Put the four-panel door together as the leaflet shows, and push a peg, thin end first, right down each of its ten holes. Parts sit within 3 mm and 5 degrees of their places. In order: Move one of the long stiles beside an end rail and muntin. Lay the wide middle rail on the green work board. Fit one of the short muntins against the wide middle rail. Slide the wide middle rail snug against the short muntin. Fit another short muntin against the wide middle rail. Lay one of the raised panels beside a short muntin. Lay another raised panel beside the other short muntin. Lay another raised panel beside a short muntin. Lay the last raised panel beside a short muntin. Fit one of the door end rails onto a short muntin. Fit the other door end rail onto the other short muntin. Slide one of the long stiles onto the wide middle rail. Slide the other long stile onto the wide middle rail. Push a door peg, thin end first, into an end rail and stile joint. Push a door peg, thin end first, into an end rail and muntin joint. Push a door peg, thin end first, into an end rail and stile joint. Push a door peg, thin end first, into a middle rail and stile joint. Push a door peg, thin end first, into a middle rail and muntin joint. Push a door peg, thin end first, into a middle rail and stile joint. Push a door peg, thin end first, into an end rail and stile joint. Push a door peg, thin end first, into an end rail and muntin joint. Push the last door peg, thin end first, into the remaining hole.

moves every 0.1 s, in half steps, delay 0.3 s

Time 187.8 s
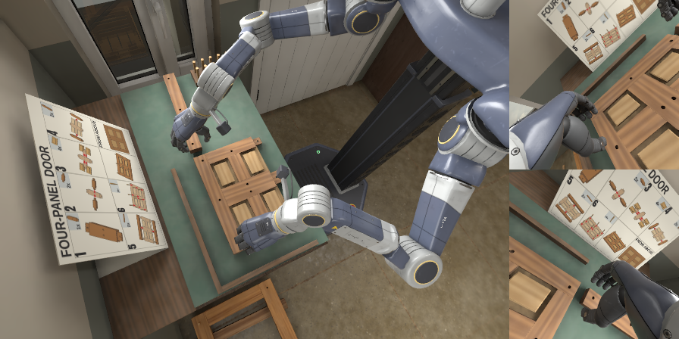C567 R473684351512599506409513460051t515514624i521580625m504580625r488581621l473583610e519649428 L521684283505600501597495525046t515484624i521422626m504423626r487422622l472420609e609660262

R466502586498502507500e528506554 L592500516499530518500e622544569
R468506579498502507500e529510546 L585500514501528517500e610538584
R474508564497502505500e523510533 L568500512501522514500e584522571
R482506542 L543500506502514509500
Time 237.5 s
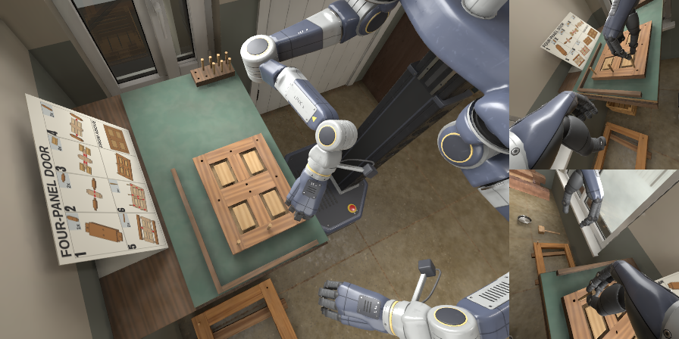C567 R549675296500600500460500408000t515538624i524555626m506551625r490541561l479539555e519637387 L566671243500600500594500465045t514483625i521422626m504423626r487422622l472420609e664623253

hold
hold
hold
hold
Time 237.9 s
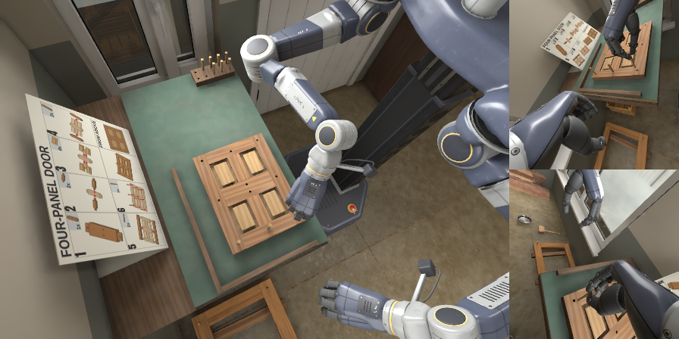C567 R549675296500600500460500408000t515538624i524555626m506551625r490541561l479539555e519637387 L566671243500600500594500465045t514483625i521422626m504423626r487422622l472420609e664623253

R507502502
R511504501
R508508501
R504510502
R502512503
R501516504
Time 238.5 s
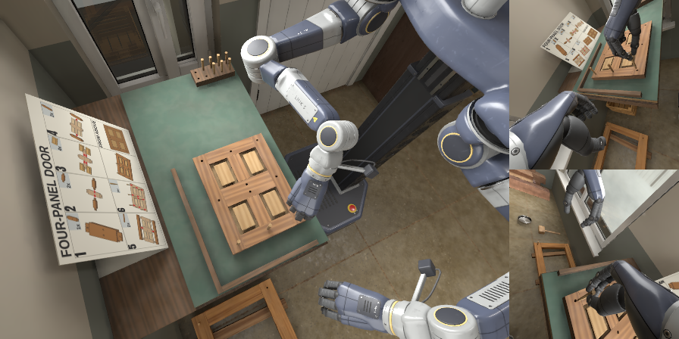C567 R550676295500600500460500408000t515538624i524555626m506551625r490541561l479538555e520637387 L566671243500600500594500465045t514483625i521422626m504423626r487422622l472420609e664623253

R498522507495500497500
R497526510489500496500
R497522510
R499516506
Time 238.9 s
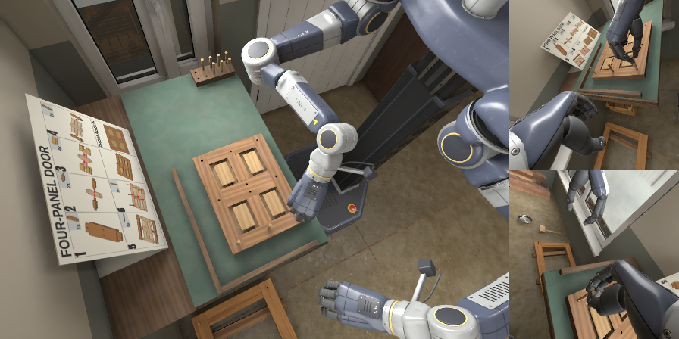C567 R551679295500600500460500408000t515538624i524555626m506551625r490541561l479538555e520639387 L566671243500600500594500465045t514483625i521422626m504423626r487422622l472420609e664623253

R501508502
hold
hold
hold
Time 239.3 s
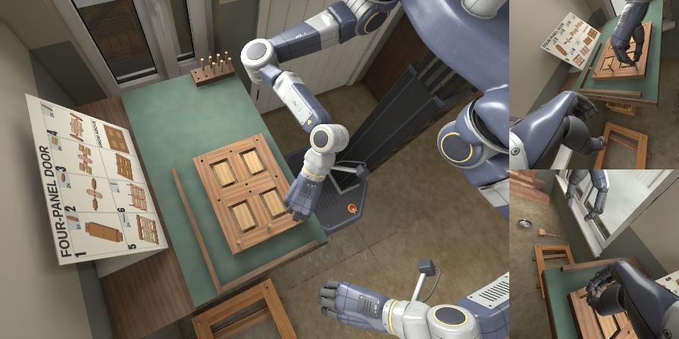C567 R550684296502600495460496408000t515538624i524555626m506551625r490541561l479538555e520644391 L566671244500600500594500465045t514483625i521422626m504423626r487422622l472420609e664623253

Rt501502499i499498499
Rt500501500i500499500
Rt500499500i500501500m500501500
Rt500498500i500502500m500503500
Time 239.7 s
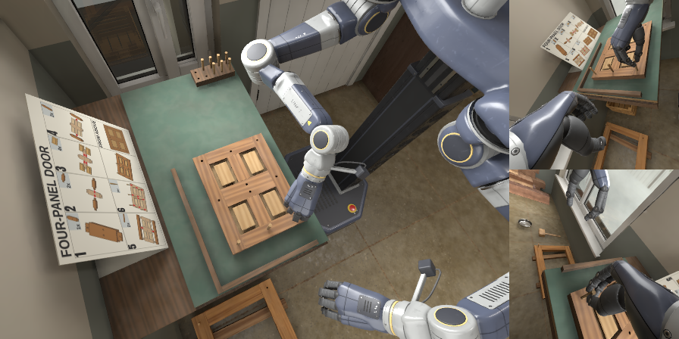C567 R550684296502600495460496408000t515538624i524555626m506551625r490541561l479538555e520644391 L566671243500600500594500465045t514483625i521422626m504423626r487422622l472420609e664623253

Rt500497500i500504500m500504500
Rt500495500i500504500m500505500
Rt500492500i500508499m500512500r500500502l500500502
Rt500494500m500510500r500499503l500500503
